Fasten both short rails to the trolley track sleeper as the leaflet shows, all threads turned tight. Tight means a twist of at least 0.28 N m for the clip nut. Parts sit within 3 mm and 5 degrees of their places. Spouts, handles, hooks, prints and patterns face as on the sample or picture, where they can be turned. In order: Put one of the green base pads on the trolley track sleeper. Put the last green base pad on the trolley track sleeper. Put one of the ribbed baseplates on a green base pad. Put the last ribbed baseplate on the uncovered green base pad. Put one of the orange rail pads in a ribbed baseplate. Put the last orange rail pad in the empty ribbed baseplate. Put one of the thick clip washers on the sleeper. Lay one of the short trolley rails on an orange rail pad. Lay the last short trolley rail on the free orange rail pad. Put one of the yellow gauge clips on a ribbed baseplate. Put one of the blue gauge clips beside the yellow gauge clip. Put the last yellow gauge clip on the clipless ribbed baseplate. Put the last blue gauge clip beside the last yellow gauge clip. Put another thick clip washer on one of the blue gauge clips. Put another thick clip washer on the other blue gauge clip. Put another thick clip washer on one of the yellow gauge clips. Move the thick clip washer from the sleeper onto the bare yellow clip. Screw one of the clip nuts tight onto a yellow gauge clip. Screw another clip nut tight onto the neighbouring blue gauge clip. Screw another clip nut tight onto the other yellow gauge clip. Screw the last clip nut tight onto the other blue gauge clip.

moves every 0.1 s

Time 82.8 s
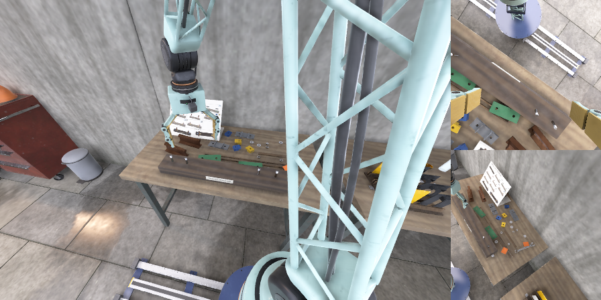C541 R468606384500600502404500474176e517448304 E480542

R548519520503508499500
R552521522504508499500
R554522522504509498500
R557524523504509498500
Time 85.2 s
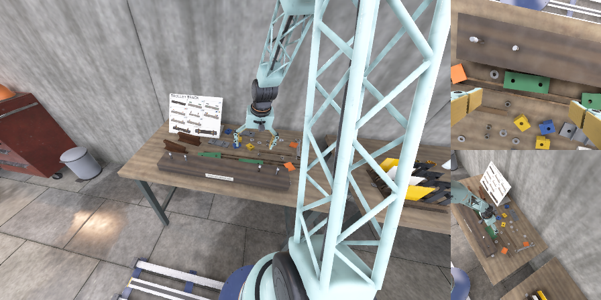C541 R541637414502599515401500514172e542457334 E480542

R500524500e499522502
R500521500e499521500
R500520500e499521499
R500521500e499521499
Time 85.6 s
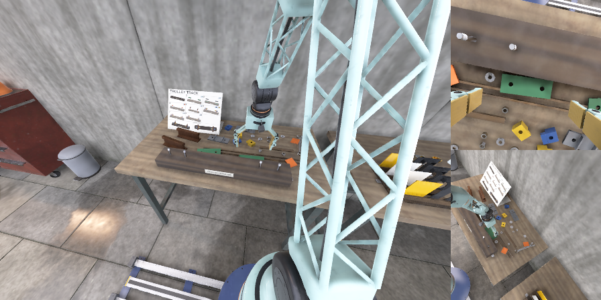C541 R541638414502599515401500514172e542457334 E480542

R500521500e499521499
R500521500e499521500
R500519500e500520499
R500520500e500520499
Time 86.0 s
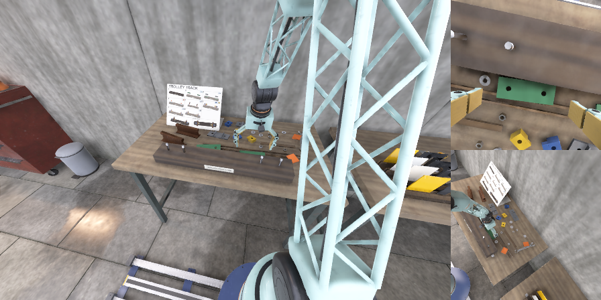C541 R541638414502599515401500514172e542457334 E480542

R500521500e499521500
R500519500e499520498
R500512500e500517494
R500505500
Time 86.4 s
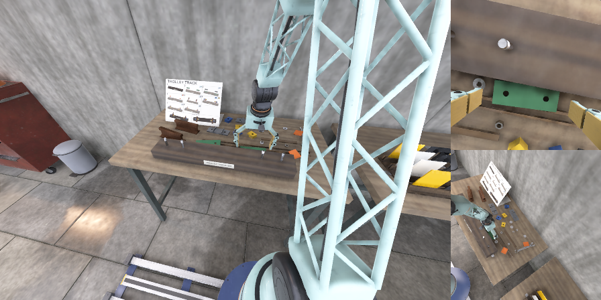C541 R541637414502599515401500514172e542457333 E480542

hold
hold
hold
hold
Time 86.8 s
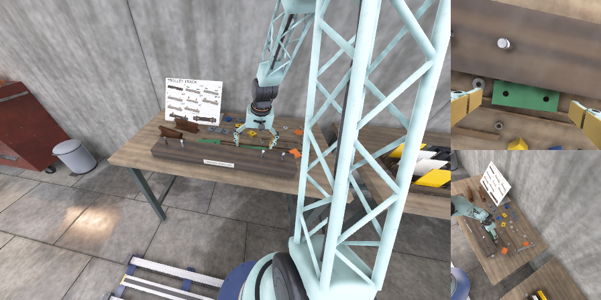C541 R541636414502599515401500514172e542456333 E480542

R500504501
R500510501500501499500
R501516502499501499500
R500519503
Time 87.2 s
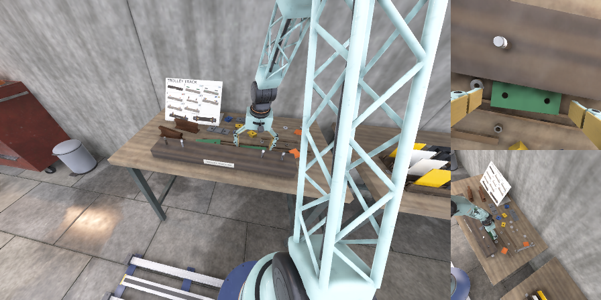C541 R541640414503599515401501515172e541458336 E480542

R501516503
R500511501
R500505500
hold
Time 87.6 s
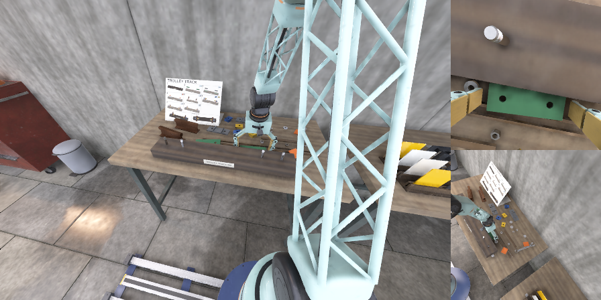C542 R541645415503599514401501515172e541461341 E480542

hold
R500500500500500500460
R500501500500500500460
R500500500500500500460
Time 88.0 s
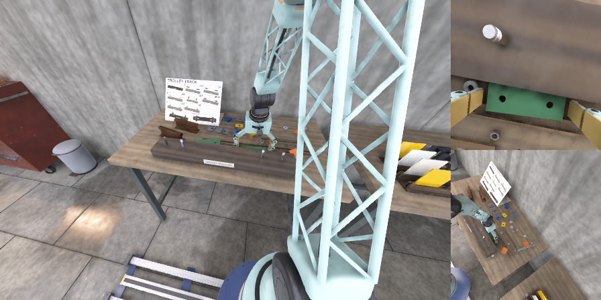C541 R541645415503599514401501515165e541461341 E480542

R500500500500500500460
R500500500500500500490
R500500500500500500490
R500500500500500500490
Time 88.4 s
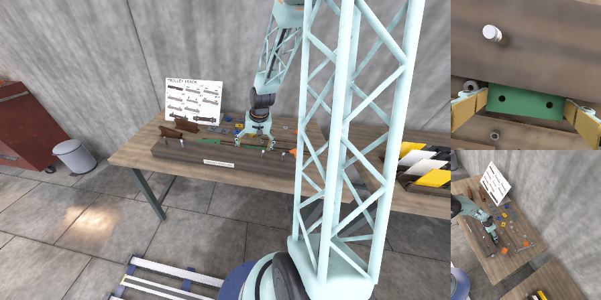C541 R541645415503599514401501515155e541461341 E480542

hold
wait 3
R500494500
R500486500
R500471499
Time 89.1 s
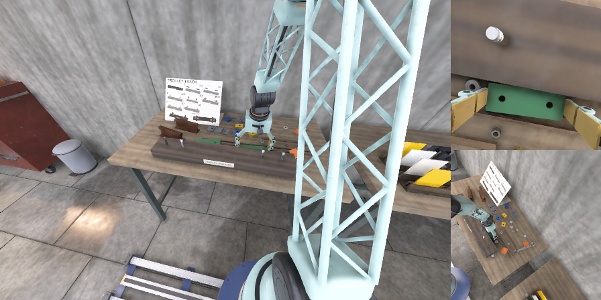C541 R541642415503599514401501515155e541460339 E480542

R501460499
R503450495499500500500
R505450492
R508458486497501501500
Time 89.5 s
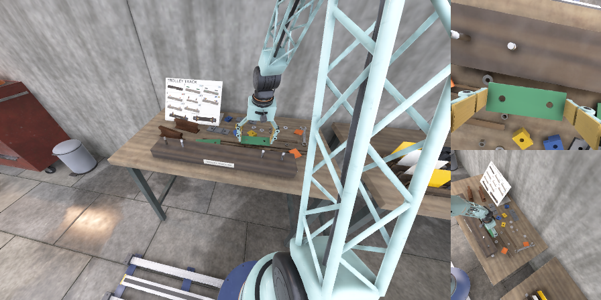C541 R542623413503599514401501515155e542452323 E480542

R512471480496501501500
R518484471495502501500
R523490463494502501500
R526493458493503501500
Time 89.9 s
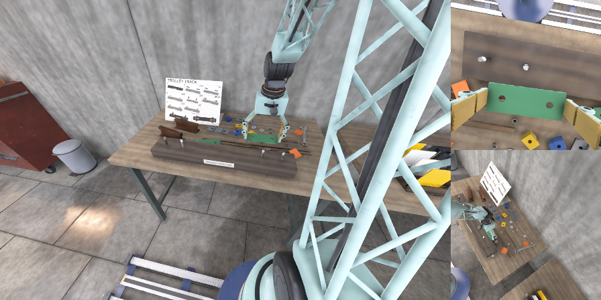C541 R549614402501600510401500517155e546447310 E480542

R526494457492503500500
R522500463493502500500
R517506473494502499500
R510510485495501499500
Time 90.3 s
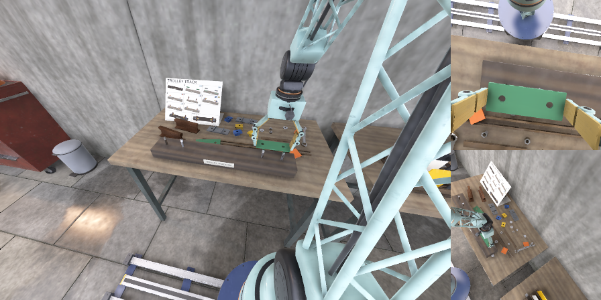C541 R558614387499600502402499520155e550445303 E480542

R504510493
R501508498
hold
hold
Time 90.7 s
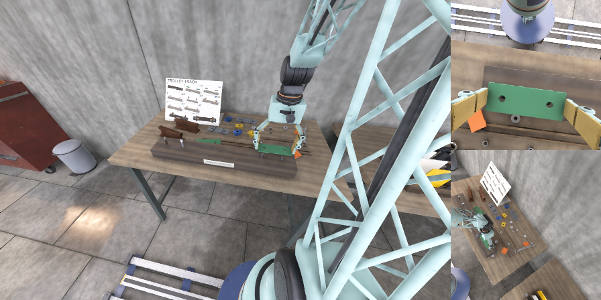C541 R559617385500600500402501520155e550446306 E480542

hold
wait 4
R501503500499500500500
R501506500
R500510500499500500500
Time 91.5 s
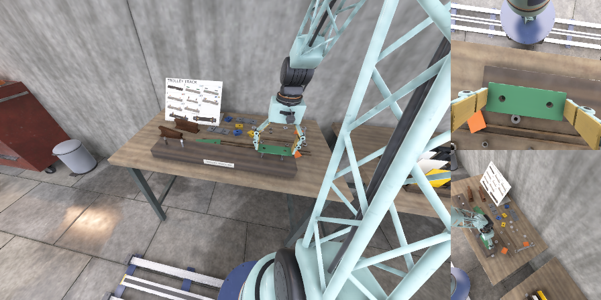C542 R559618385500600499402501520155e550446307 E480542

R500512500
R500516500
R500519500
R500521500
